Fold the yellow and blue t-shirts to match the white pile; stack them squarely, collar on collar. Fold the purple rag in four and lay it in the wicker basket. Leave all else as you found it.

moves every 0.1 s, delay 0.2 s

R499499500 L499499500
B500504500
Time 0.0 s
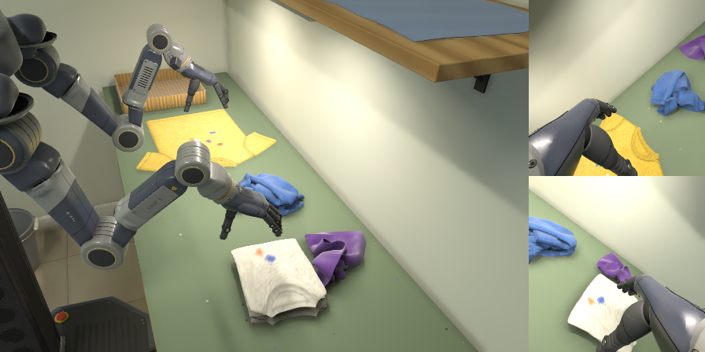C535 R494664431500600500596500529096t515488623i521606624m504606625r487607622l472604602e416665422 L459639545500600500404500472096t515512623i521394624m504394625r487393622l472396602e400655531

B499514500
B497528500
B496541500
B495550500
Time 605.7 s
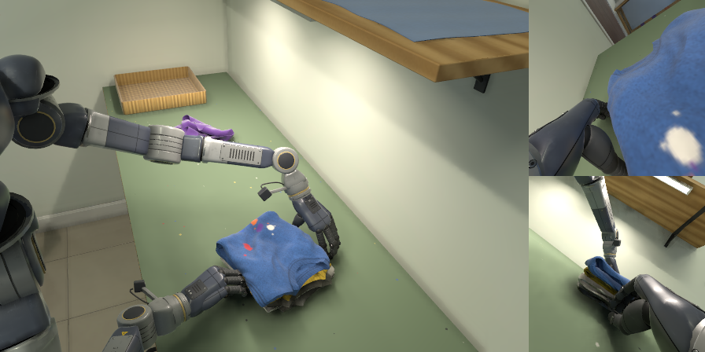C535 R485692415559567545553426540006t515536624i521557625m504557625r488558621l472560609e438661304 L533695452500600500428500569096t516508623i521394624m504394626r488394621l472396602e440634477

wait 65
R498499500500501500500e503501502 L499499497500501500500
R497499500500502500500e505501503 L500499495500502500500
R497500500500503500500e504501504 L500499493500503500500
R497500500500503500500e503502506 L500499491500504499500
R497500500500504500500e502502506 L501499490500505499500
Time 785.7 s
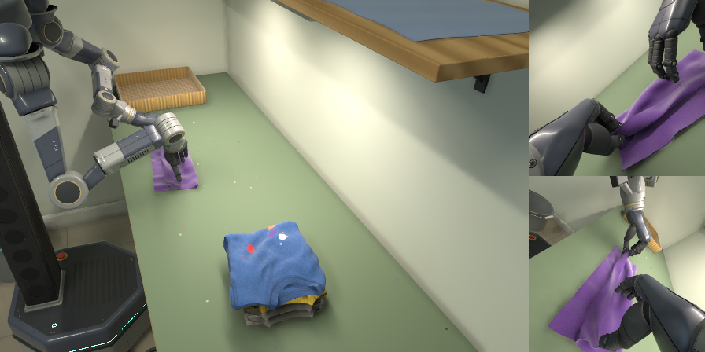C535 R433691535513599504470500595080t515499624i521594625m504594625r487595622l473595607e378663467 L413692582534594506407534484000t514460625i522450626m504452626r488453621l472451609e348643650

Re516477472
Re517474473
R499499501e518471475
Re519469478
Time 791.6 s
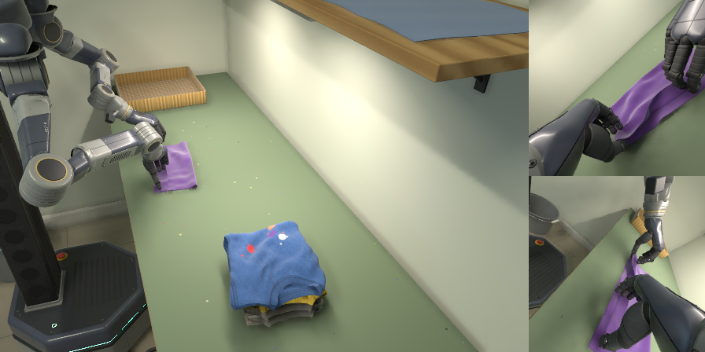C535 R417695530514599504470500595080t515499624i521594625m504594625r487595622l473595607e384634437 L405693580517598503403518483015t515468624i521438625m504438625r488438621l473436609e347644650

R496499499 L493500498
R497499500 L494500499500500501500
L496499499500500501500
hold
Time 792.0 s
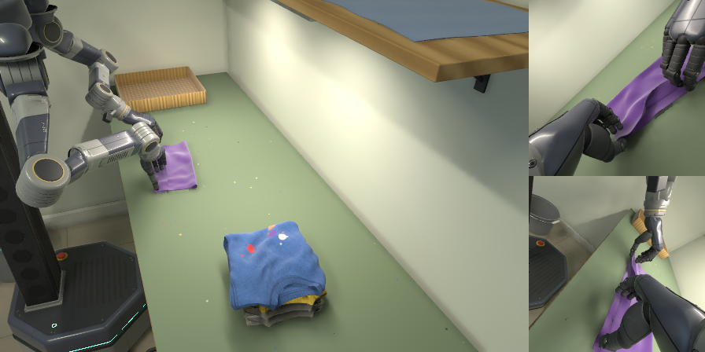C535 R416695529514599504470500595080t515499624i521594625m504594625r487595622l473595607e383634436 L402693579514599502402515483015t515468624i521438625m504438625r488438621l473436609e347644650

L500500500
hold
hold
hold
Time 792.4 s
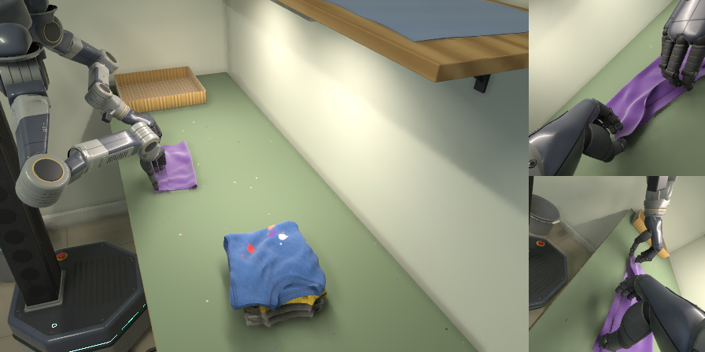C535 R416695529514599504470500595080t515499624i521594625m504594625r487595622l473595607e383634436 L402693579514599502402514483015t515468624i521438625m504438625r488438621l473436609e347644650

R499496499 L498497500500500501500
R498491499500500501500e500499500 L498494500500500502500
R498487499499500502500e502498500 L498493499500500503500
R499485498499500502500e504495499 L499492499499500504500
R501484497499501502500 L499494499499500504500
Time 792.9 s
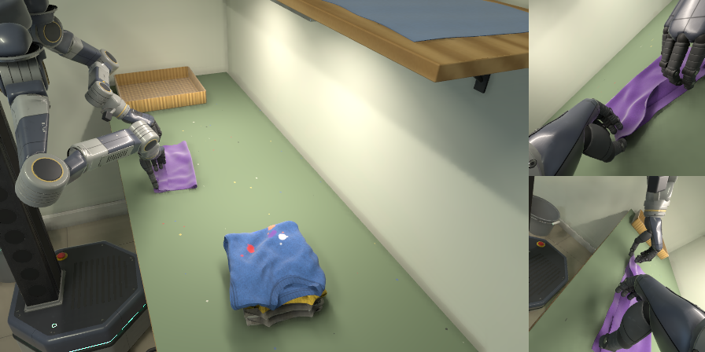C535 R415692529512599504470500595080t515499624i521594625m504594625r487595622l473595607e384633436 L402691579511599502402512483015t515468624i521438625m504438625r488438621l473436609e348644649

R504484495500502502500 L500497499499500503500
R511484491500504502500 L501499499499500503500
R518483487499506503500 L502499499500501503500
R525484484499507503500 L504500499500501502500
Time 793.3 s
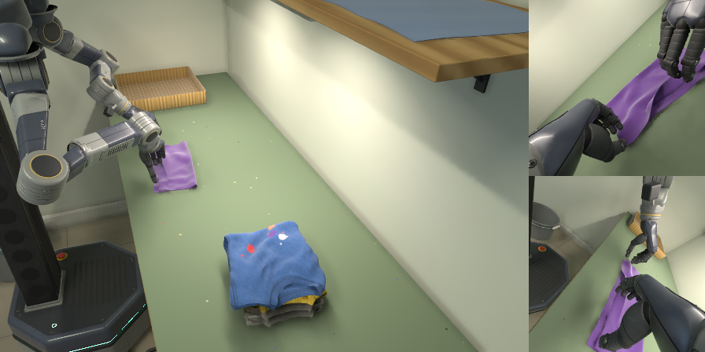C535 R417685527509600503472500596080t515499624i521594625m504594625r487595622l473595607e384630434 L402689578506600501402506483015t515468624i521438625m504438625r488438621l473436609e348645649

R530485483499507502500 L505500499500501502500
R532488483499506502500 L504501498499501502500
R532492484500506502500 L503501497499500502500
R530496486500508502500 L502502496500500502500
